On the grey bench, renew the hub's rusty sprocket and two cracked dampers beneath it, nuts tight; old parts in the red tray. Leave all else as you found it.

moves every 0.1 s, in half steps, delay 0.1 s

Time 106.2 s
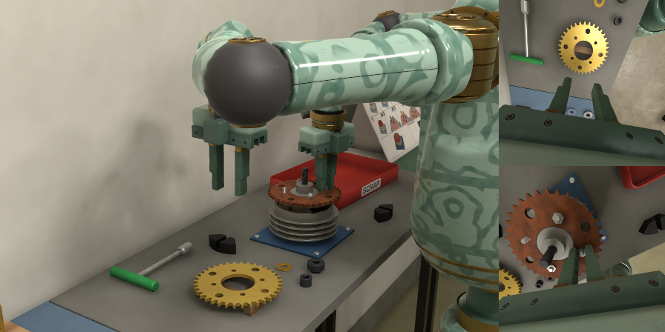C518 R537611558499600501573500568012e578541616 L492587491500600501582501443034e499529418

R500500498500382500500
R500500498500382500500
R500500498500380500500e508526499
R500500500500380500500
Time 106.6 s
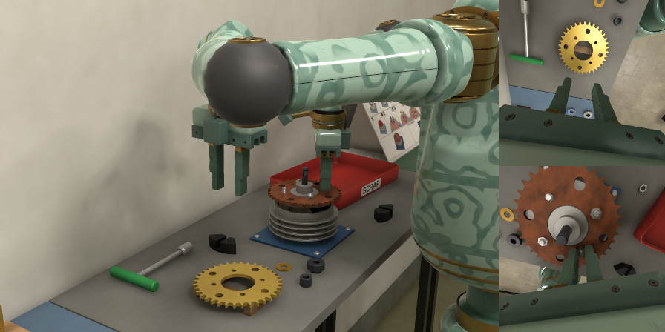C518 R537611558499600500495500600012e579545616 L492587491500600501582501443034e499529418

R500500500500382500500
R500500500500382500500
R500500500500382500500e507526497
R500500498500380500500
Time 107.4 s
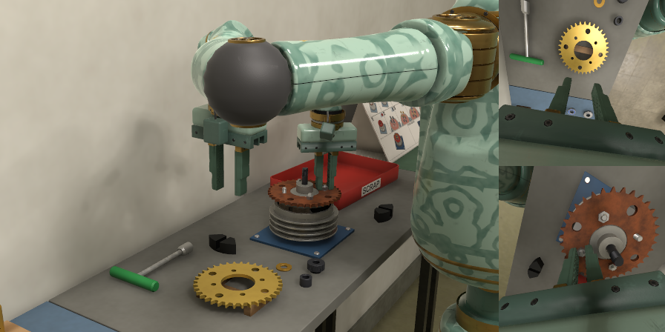C518 R537611558500600500403500478012e582554615 L492587491500600501582501443034e499529418

R502500500500382500500
R502500500500380500500e507526493
R502500500500382500500
R502500500500382500500
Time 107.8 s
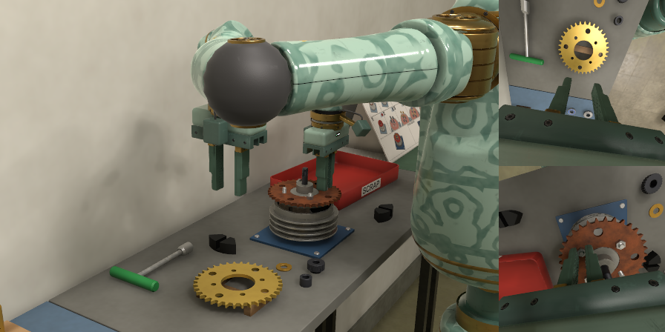C518 R537611558499600500454500411012e584560614 L492587491500600501582501443034e499529418

R502500500500380500500e508524489
R502500500500380500500
R502500500500382500500
R502500500502382500500e506526489
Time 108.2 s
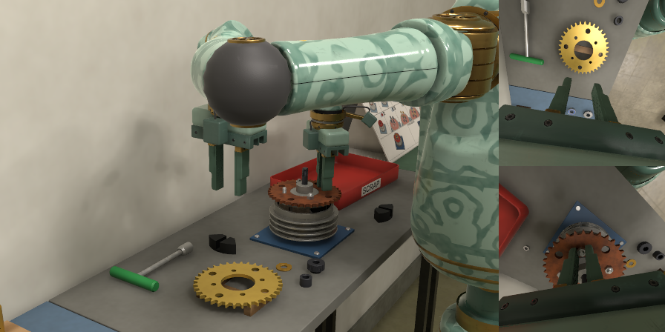C518 R537611558499600500539500408012e585564612 L492587491500600502582501443034e499529418

R502500500502406500500
R502500498500452500500
hold
hold
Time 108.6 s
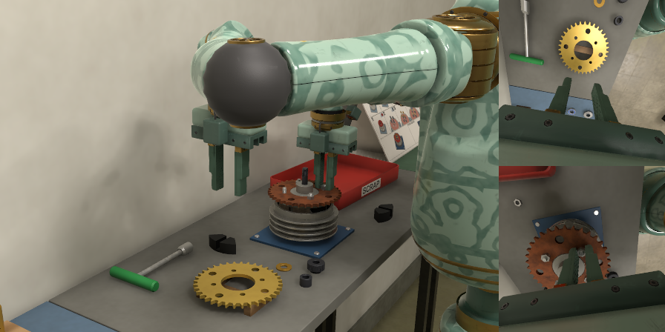C518 R537611558499600500585501448012e586568611 L492587491500600501582501443034e499529418

R502500500500502500510
R502500500500500500509
hold
hold
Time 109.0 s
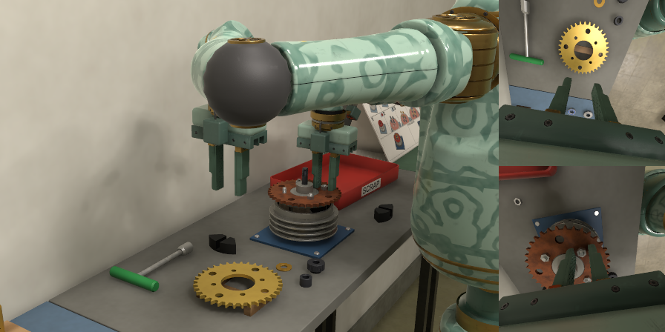C518 R537611558499600500586501450021e586568611 L492587491500600501582501443034e499529418

R500498500500510500500
R500498500500550500500
R500500498500592500500
R500500500500614500500e495480507
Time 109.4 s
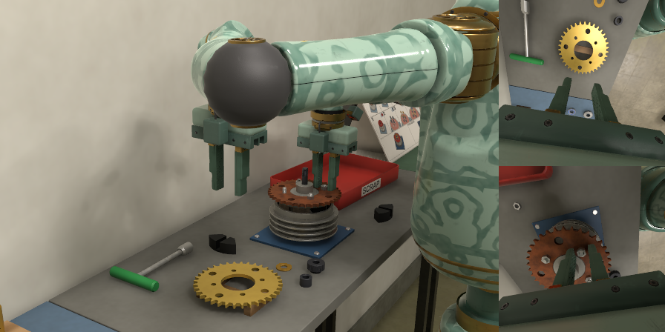C518 R537611558499600500583501444021e586567611 L492587491500600501582501443034e499529418

R500498500500618500500
R502498500500618500500
R502500500498618500500
R500498500498618500500e495482507
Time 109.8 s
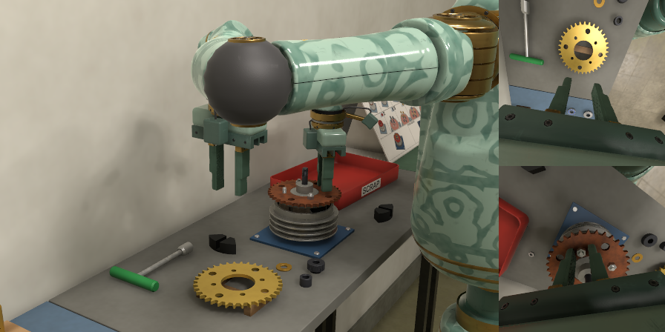C518 R537611558499600501504501400021e584562613 L492587491500600501582501443034e499529418

R500498500500620500500
R502500498500620500500
R502500498500618500500
R502500500500618500500e493482503
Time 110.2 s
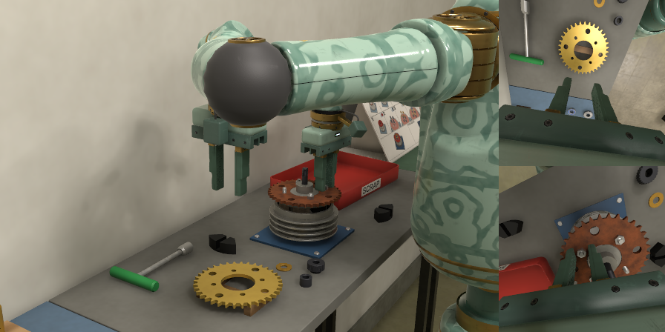C518 R537611558499600500426499432021e583557615 L492587491500600501582501443034e499529418

R500498500500620500500
R500498500500620500500
R500498500500618500500
R500498500498618500500e495482503
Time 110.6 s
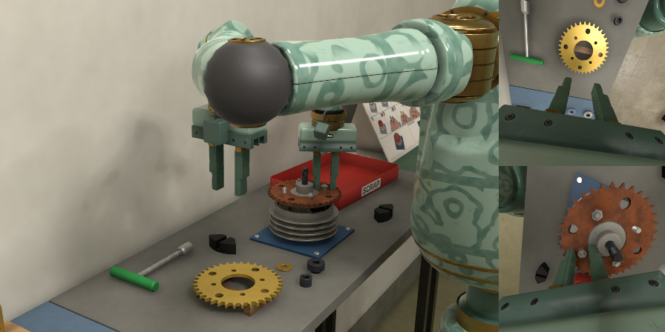C518 R537611558499600501401499513021e582552616 L492587491500600501582501443034e499529418

R500498498498618500500
R502500500500618500500
R502500500500620500500
R502500498498620500500e496482501
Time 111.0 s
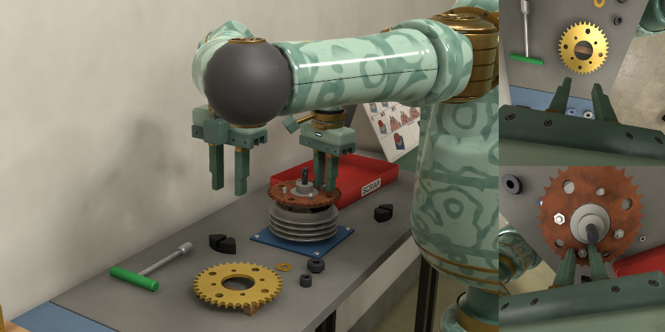C518 R537611558499600500437499578021e580548616 L492587491500600501582501443034e499529418

R500498498498618500500
R500498500500618500500
R500498500500618500500e494480499
R500500498500618500500
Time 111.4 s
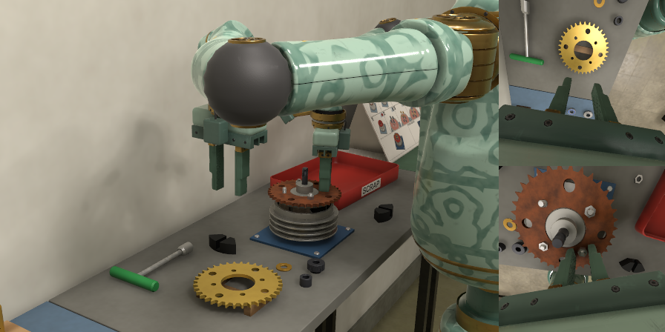C518 R537611558499600500530500595021e579543616 L492587491500600501582501443034e499529418

R502500500498612500488
R502498500500570500500
R500498500500526500500
hold
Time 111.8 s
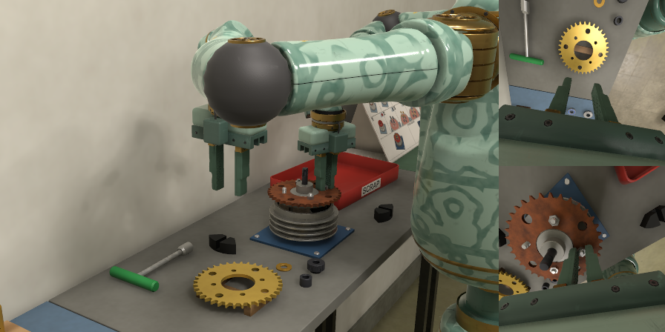C518 R537611558499600501586501551012e578539616 L492587491500600501582501443034e499529418

R500498500500492500497
R500498500500450500497
R500498500500406500497
R500498500500386500505e510528504
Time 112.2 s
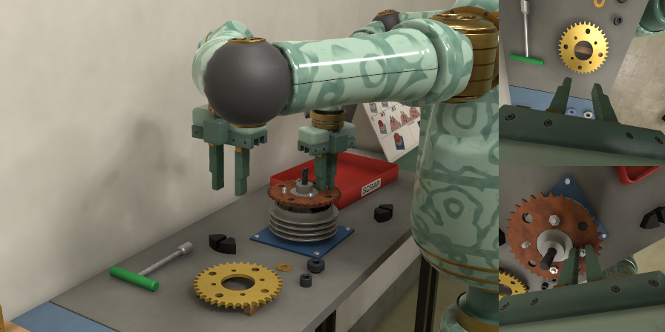C518 R537611558499600500579500561012e578540616 L492587491500600501582501443034e499529418

R500498500500382500500
R500498500500382500500
R500498498500380500500
R500498498500380502500
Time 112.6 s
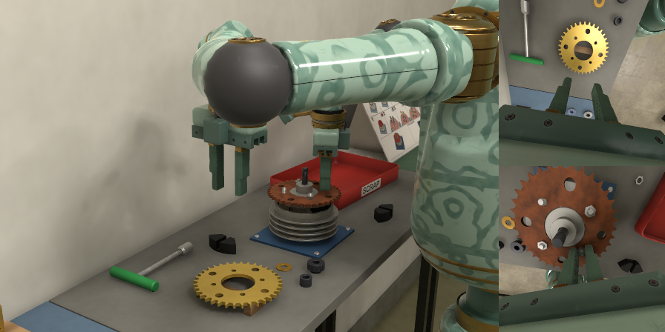C518 R537611558499600500506500600012e579545616 L492587491500600501582501443034e499529418

R500498498500380502500
R500498500500382500500e507526497
R500498500500382500500
R500498498500380500500
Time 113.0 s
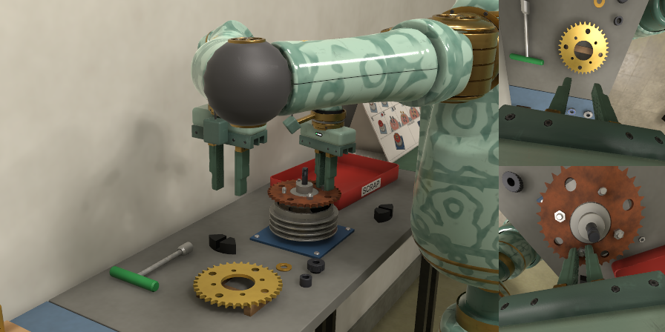C518 R537611558499600500428500569012e581549616 L492587491500600501582501443034e499529418

R500498498502380500500
R500498498500380500500e507524495
R502498498500382502500
R502498498500382502500
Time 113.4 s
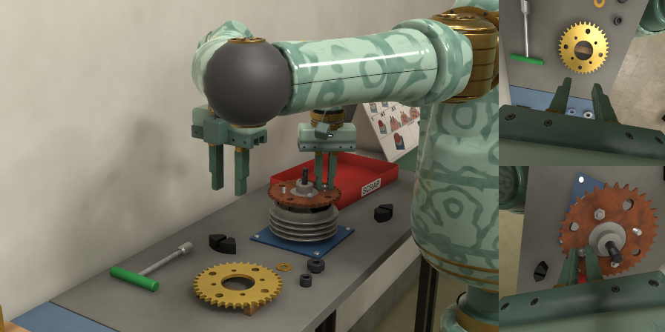C518 R537611558500600500401500488012e582554615 L492587491500600501582501443034e499529418

R502498500500382500500
R502498500500380500500e507526493
R502498500500380500500
R502498498500382500500
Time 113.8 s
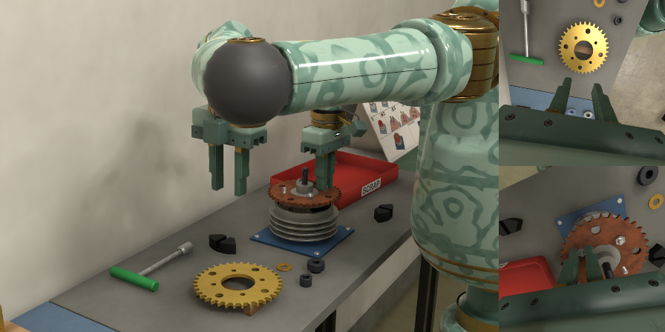C518 R537611558499600500445500417012e584559614 L492587491500600501582501443034e499529418

R504498499500382500500
R504498499500380500500e508526489
R504498501502380500500
R504498501502382500500
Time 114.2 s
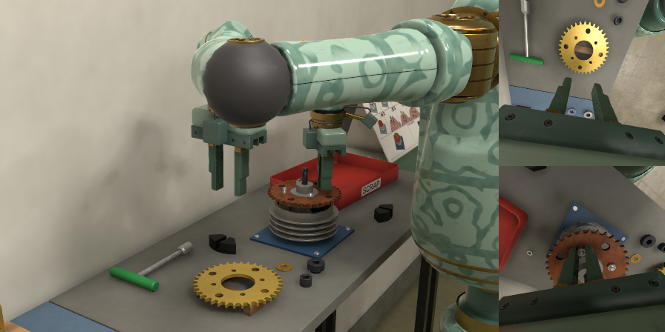C518 R537611558499600500529500404012e585564613 L492587491500600502582501443034e499529418

R504498501500388500500
R504498501500430498500e503516492
R502498500500474498500
hold
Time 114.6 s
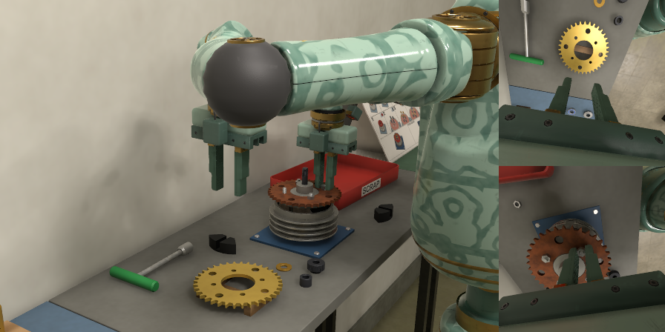C518 R537611558499600500585501448012e586568611 L492587491500600501582501443034e499529418

hold
R502498500500500500510
R502498500500500500509
hold
